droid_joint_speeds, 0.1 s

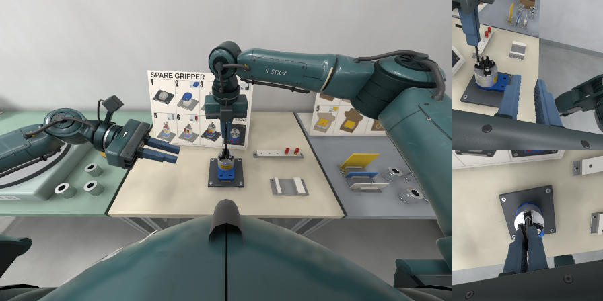R joints 96 12 -91 84 -84 91 -111, 469 1 1025, -1 0 -100, 4 -100 0, 4. L joints 52 75 -59 124 -42 50 -68, 351 131 1062, -2 -92 -39, -100 2 0, 20. Torso joints 420. Base. Head 0 48. Camera 108 0 1346, 67 0 -74, 0 -100 0

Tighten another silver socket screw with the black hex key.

[0.04, -0.01, -0.05, -0.02, 0.05, -0.03, 2.18, 1.00, -0.01, 0.01, 0.00, -0.01, 0.01, 0.01, -0.02, 0.82, 0.000, 0.000, 0.000, 0.00, 0.00, 0.00]
